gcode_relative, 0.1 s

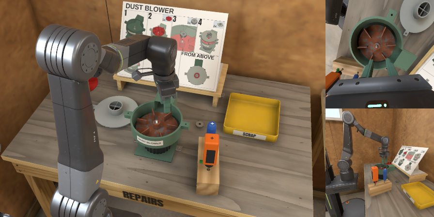R 473 -119 189, 1 -1 -100, 86 52 0, 35. Base. Camera -324 -365 997, 68 22 -70, 28 -96 -3

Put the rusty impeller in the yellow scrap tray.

G91 G1 X-5.9 Y6.0 Z-13.2
